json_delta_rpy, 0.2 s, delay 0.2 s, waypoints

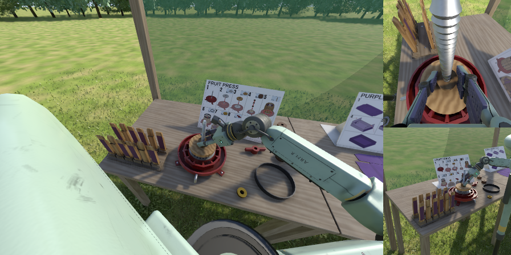R 551 246 903, -11 70 -71, 99 16 0, 40. Base. Camera 220 51 1351, 56 45 -69, 62 -78 0

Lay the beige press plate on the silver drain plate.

{"arm": {"position": {"x": -0.1, "y": 0.5, "z": 1.1}, "rotation": {"roll": 0.0, "pitch": -0.1, "yaw": -0.2}, "grip": 0.67}, "base": {"forward": 0.1, "left": 0.1, "turn_left": 0.0}}
